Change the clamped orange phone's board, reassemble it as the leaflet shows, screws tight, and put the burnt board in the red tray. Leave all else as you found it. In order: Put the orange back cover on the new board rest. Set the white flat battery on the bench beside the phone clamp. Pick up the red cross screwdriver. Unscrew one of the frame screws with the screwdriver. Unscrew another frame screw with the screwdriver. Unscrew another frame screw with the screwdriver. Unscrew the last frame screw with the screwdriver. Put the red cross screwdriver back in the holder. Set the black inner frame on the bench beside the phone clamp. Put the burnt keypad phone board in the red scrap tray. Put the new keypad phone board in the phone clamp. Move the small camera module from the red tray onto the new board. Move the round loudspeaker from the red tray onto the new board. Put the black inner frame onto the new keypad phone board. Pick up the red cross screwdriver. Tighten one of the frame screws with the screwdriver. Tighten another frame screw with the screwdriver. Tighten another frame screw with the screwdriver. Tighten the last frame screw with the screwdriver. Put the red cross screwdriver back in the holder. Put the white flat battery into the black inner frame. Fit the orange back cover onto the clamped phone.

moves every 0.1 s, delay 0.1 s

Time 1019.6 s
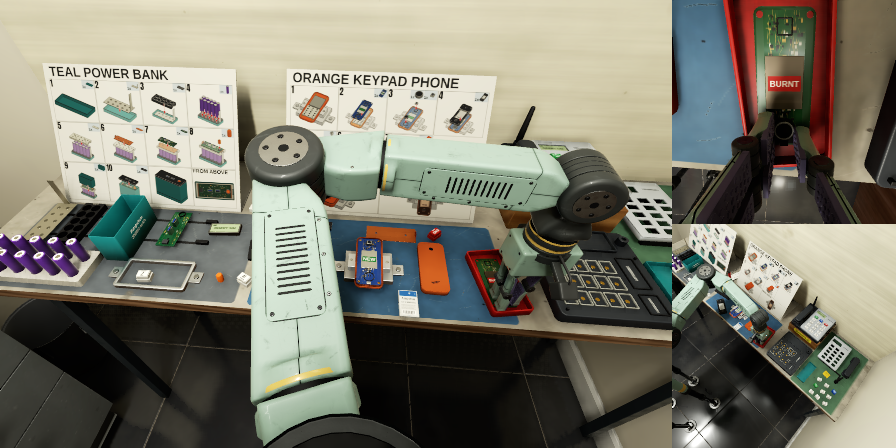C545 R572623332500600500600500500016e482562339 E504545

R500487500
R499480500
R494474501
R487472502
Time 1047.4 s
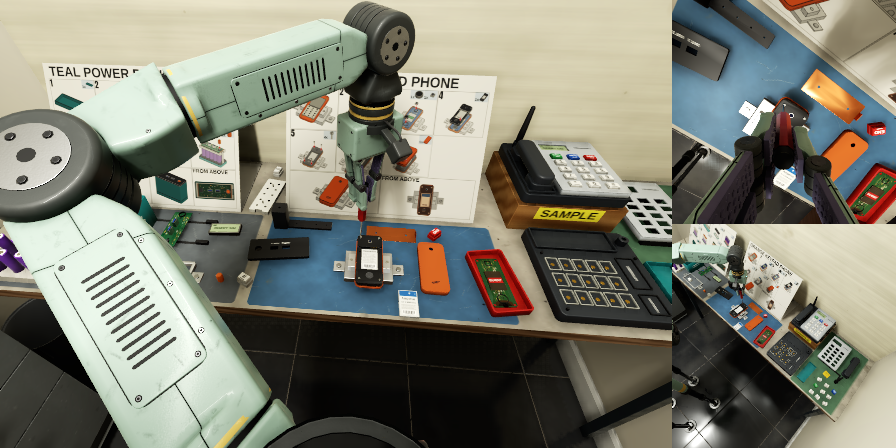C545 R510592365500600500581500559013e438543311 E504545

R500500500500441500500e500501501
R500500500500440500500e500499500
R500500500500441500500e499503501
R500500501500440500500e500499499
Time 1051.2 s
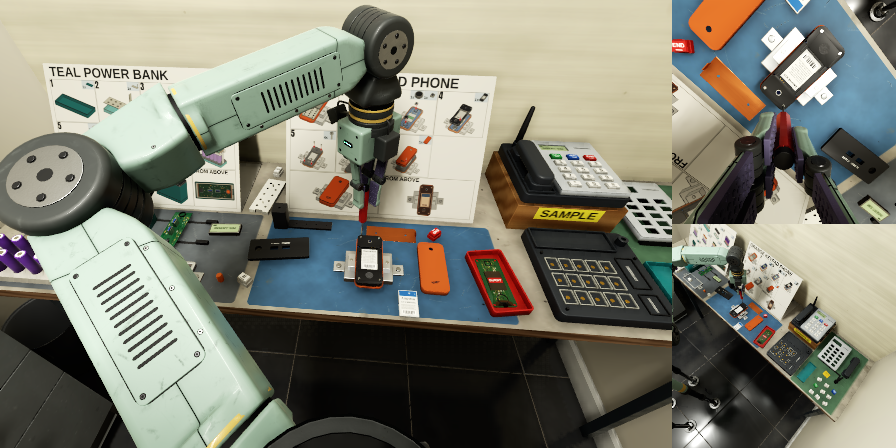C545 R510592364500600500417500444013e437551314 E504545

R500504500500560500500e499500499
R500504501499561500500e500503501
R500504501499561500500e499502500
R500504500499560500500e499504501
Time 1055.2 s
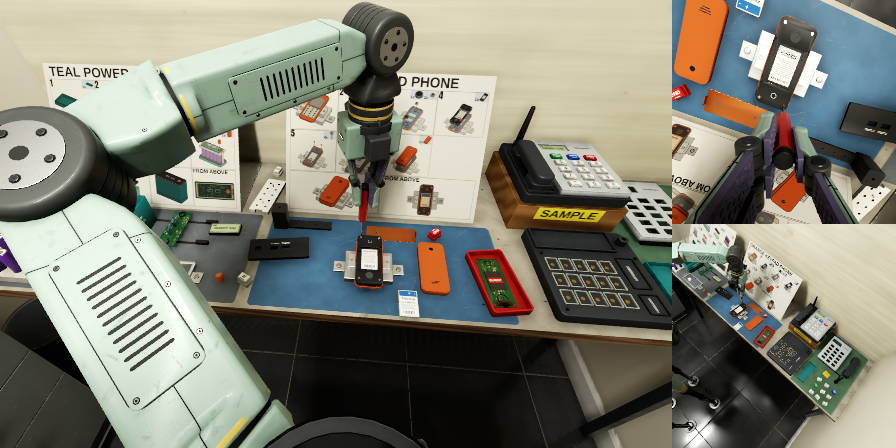C545 R510592364500600500411500454013e438542310 E504545

R500500500500441500500e500502501
R500500500500445500500e500502501
R501501501500463500500
R500502500
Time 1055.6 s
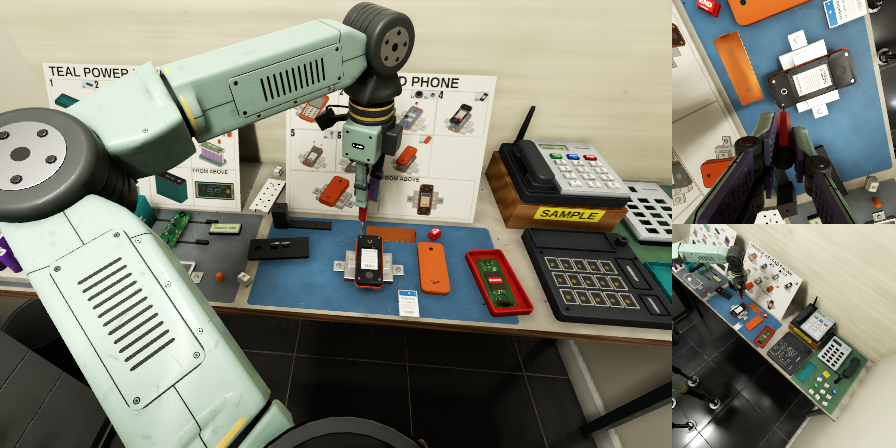C545 R510592364500600500472500404013e438542310 E504545

R500503500500498500500
R500504500
R500503500
hold
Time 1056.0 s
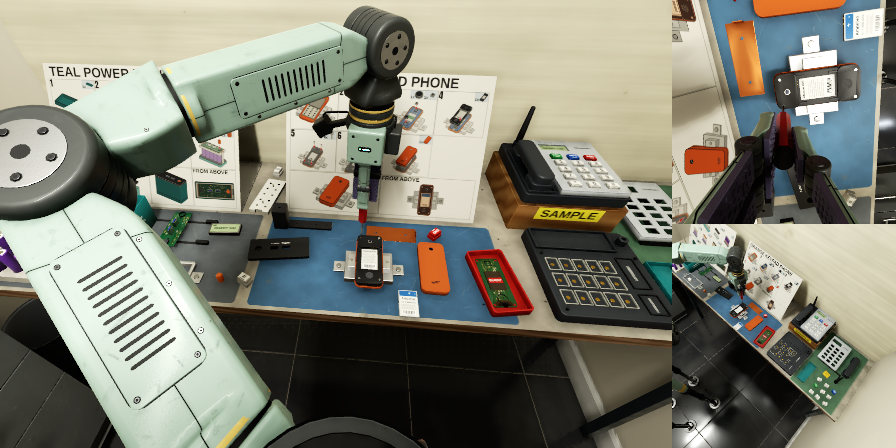C545 R510593364500600500477500403013e438542310 E504545

hold
R500503500500524500500
R500503500500548500500
R500503500500560500500e497523509
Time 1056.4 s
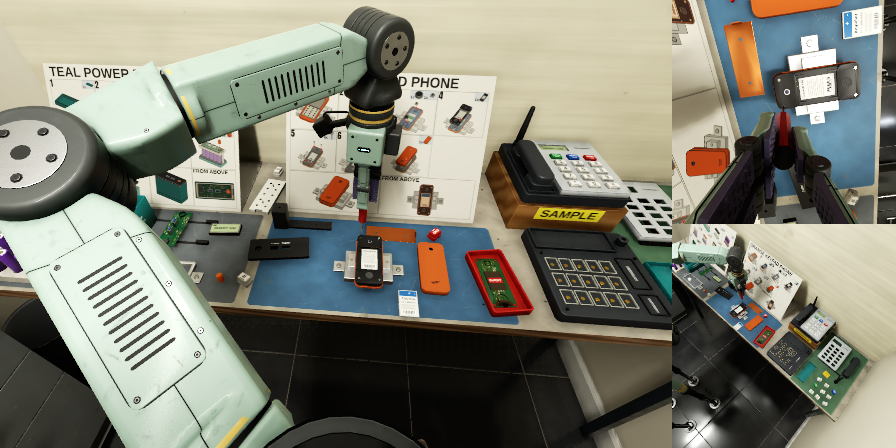C545 R510593364500600501456500410013e438545311 E504545

R500503500499559500500
R500502500499560500500
R499502500499560500500e498506501
R499502500499560499500
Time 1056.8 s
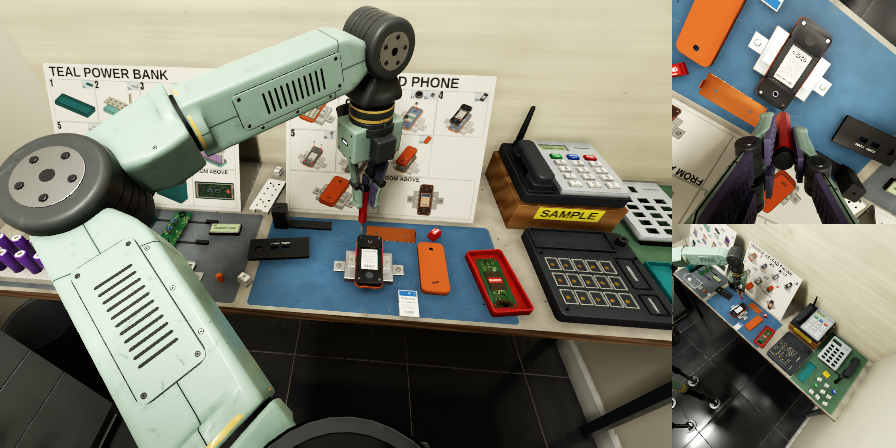C545 R510593364499600500403500474013e437551314 E504545

R500502500500559499500e499500499
R500502500500560500500
R500502500500560500500e500498499
R500502500499561500500e501498500
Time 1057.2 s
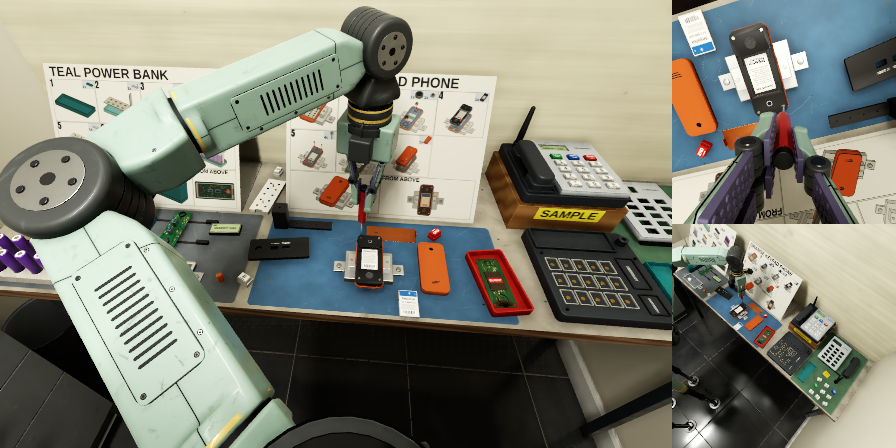C545 R510593365500600501411500546013e437552314 E504545

R500502500499561500500e501500501
R500502500499560501500e501500501
R500502500499559501500
R500502500499560500500e501500501
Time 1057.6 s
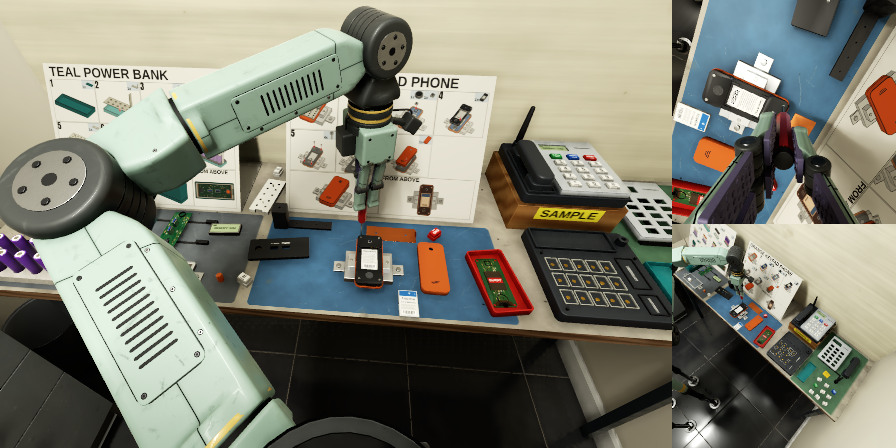C545 R510593365500600500477500597013e437551314 E504545

R500502500499560500500e500499500
R500502500500560500500e500500500
R501502500500560501500e501498500
R500502500500559501500
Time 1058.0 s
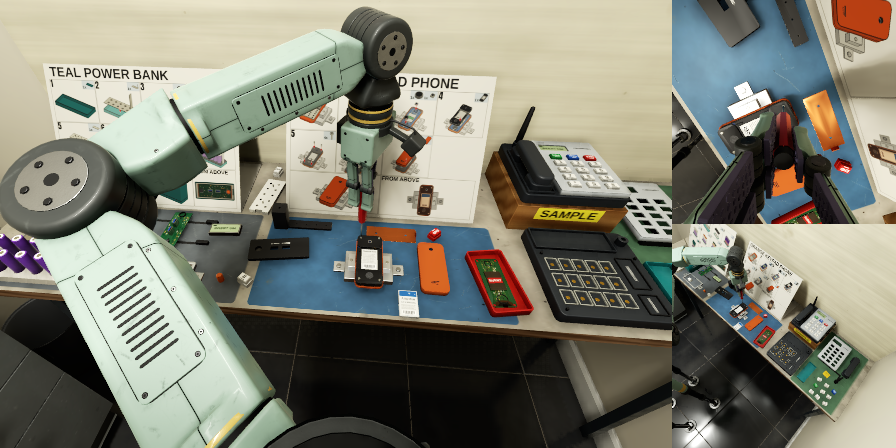C545 R510593365500600500559499580013e437552314 E504545

R500502500500559501500e500499500
R500502500500560500500
R500502500500556500500e500500500
R500500500500536501500e501494498
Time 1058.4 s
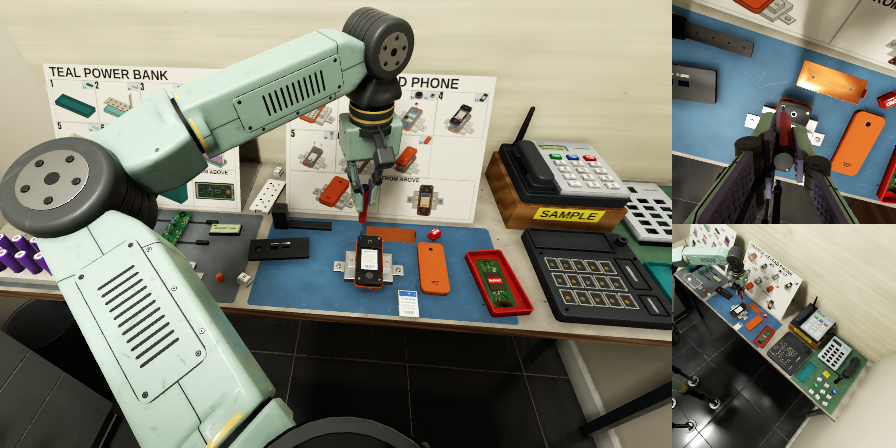C545 R510593365500600500600500508013e437552315 E504545

R500498500500515501500e502487496
R500497500
R499496500500496500500
R500498500500476500500
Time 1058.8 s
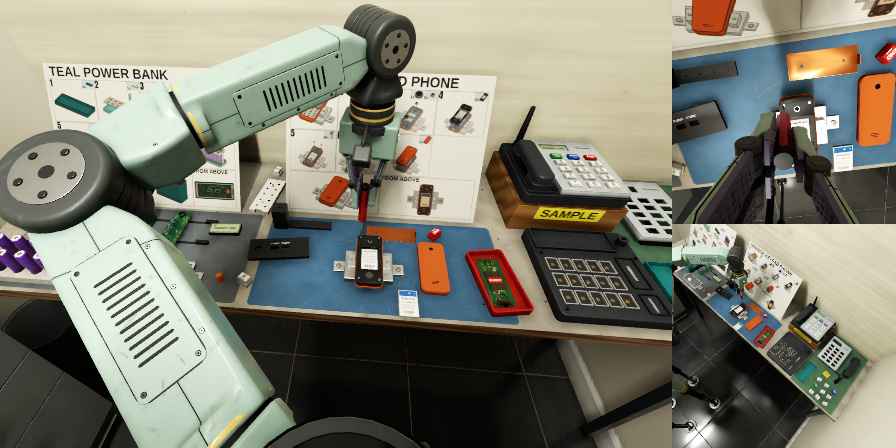C545 R510592365499600500597501476013e438549313 E504545

R500499500500454500500e501490496
R500500500500444500500
R499500501500441499500
R499500501500440499500e501489495
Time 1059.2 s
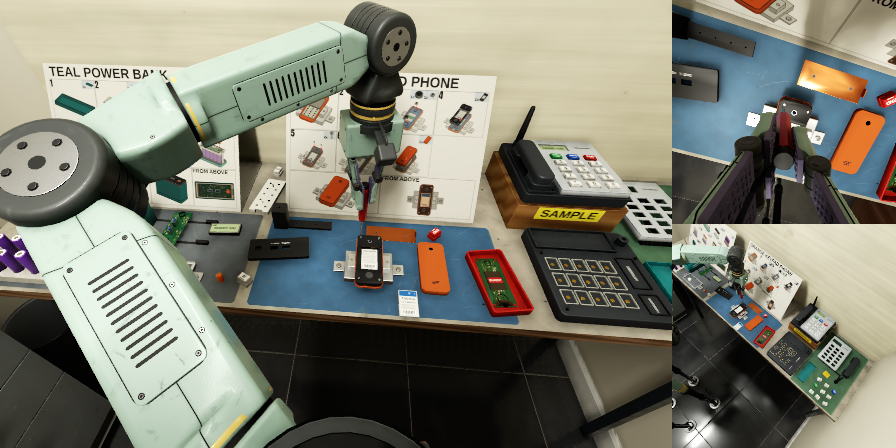C545 R510592365499600500592501540013e439543311 E504545

R500499500500441500500e500496498
R500500499500440500500e500500500
R500500499500440500500e500501500
R499500500500441500500e499500499
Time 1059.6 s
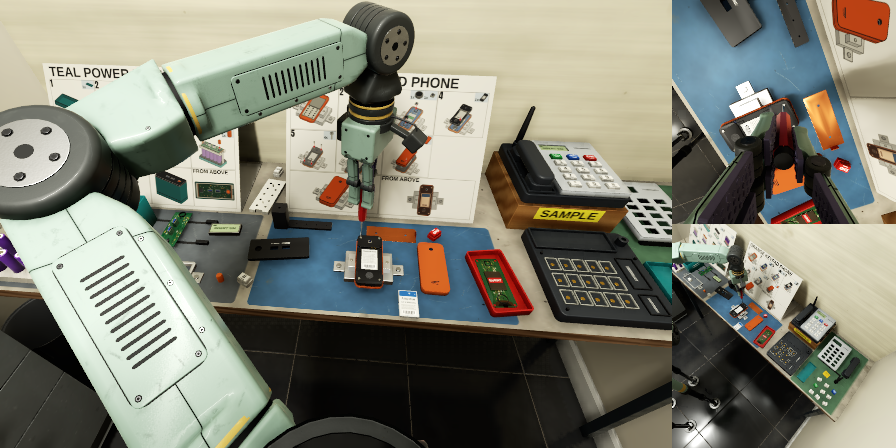C545 R510592365500600500540500592013e439542310 E504545

R499500500500441500500e499500499
R500500500500440500500e499500499
R500500499500440500500e499500499
R500500499500441500500e499504501
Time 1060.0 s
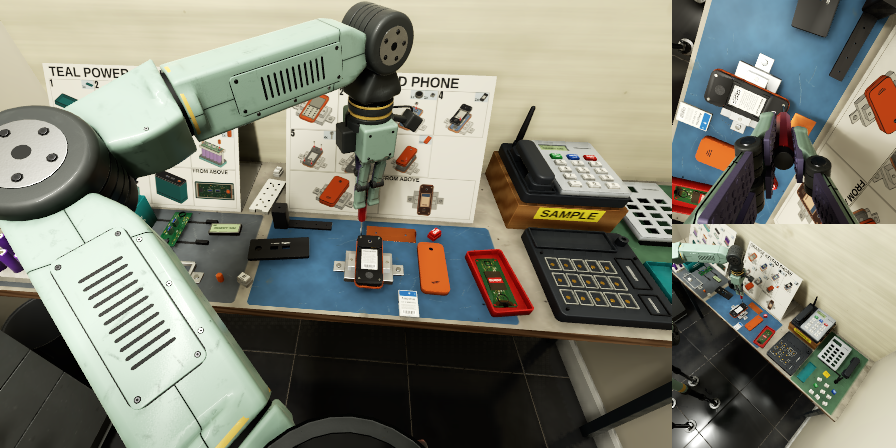C545 R510592365500600500448500585013e438542310 E504545

R500500499500441500500e499501500
R500500500500440500500e499503501
R500500500500441500500e500498499
R500500500500441500500e500501500
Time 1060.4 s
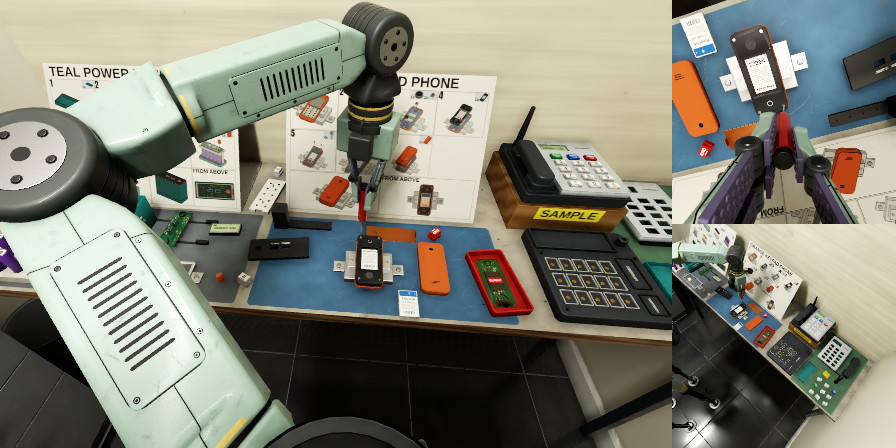C545 R510592364500600500401500516013e438543310 E504545

R500500500500441500500e501497499
R501500500500440500500e501496499
R501500499500440500500e500499500
R501500499500440500500e500500500
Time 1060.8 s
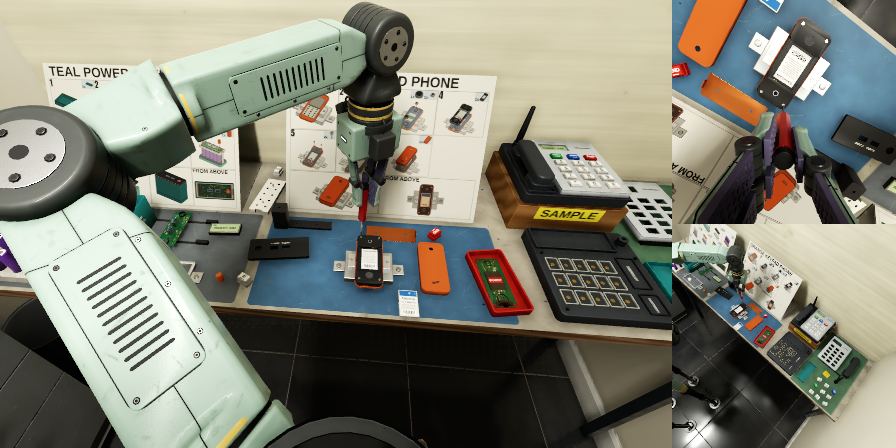C545 R510592364500600500417500445013e438542310 E504545

R500500500500445500500e499507503
R500501501500465500500
R500502501e499506503
R500503500500498500500
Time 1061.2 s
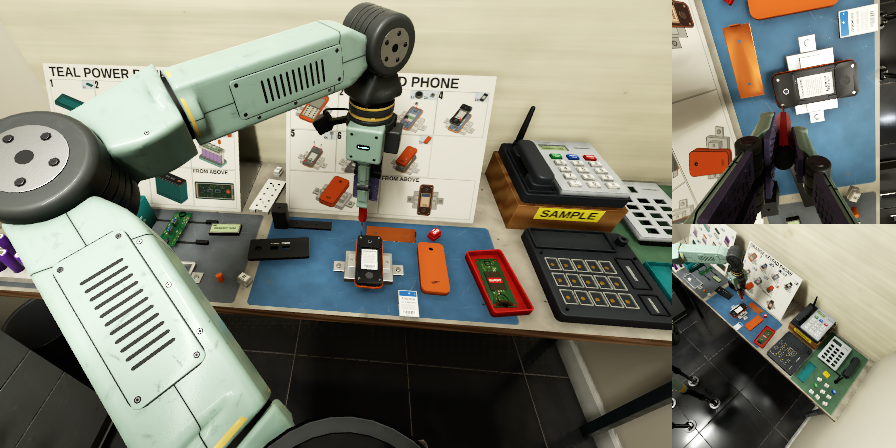C545 R510592364500600500474500403013e438544311 E504545

R500504500
R500504500
R500502500500500500500
hold
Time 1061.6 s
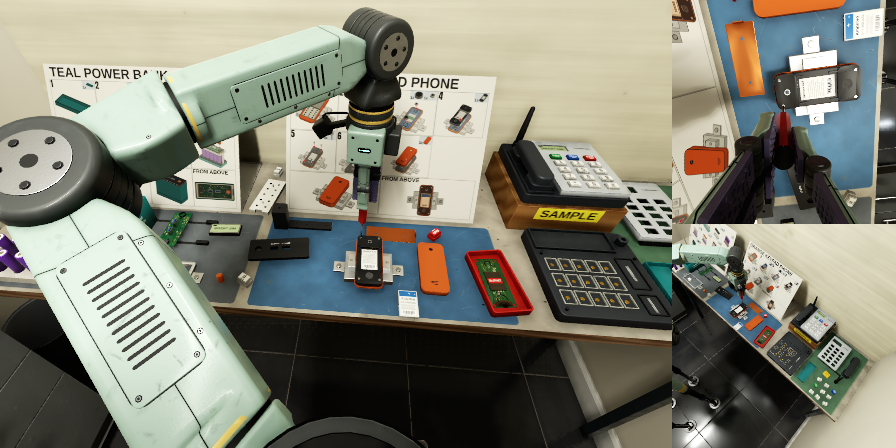C545 R510593364500600500476500403013e438545311 E504545

hold
R500502500500524500500
R500503500500548500500
R500503500500559500500
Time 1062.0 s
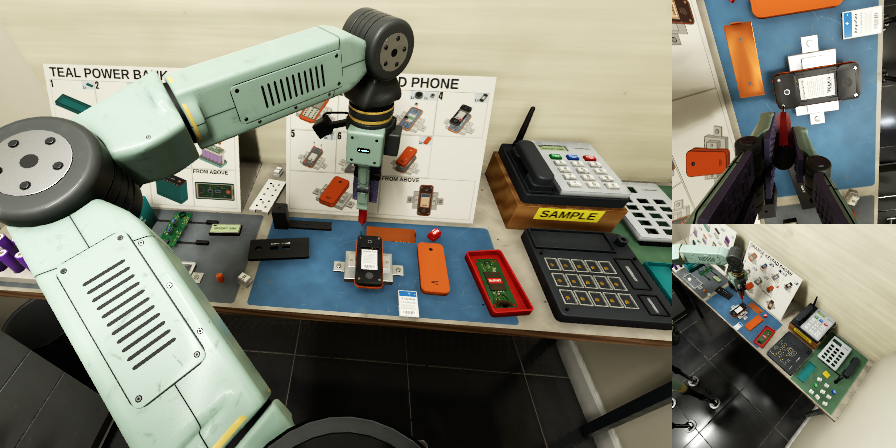C545 R510593364500600500456500410013e437548312 E504545

R500502500500560500500
R499502500500560500500e499507502
R499502500499561500500
R499502500499561500500e499498498
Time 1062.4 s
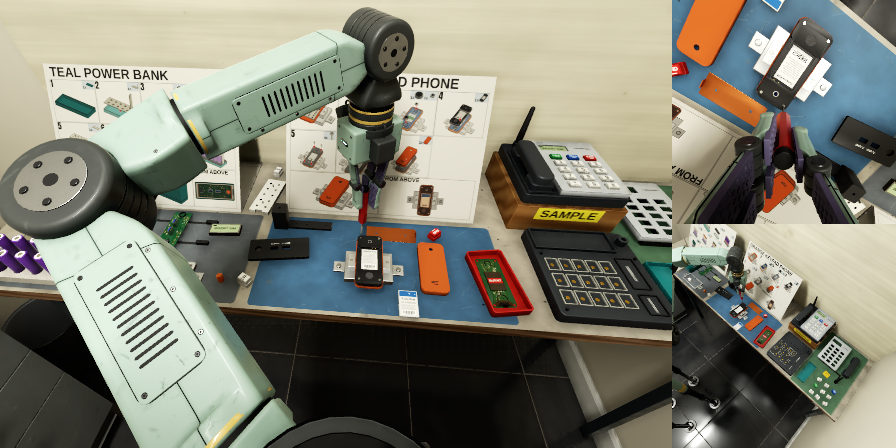C545 R510593364500600500407500463013e437551314 E504545

R500502500500561500500
R500502500500560500500e500501500
R500502500499560500500e500500500
R500502500499561500500
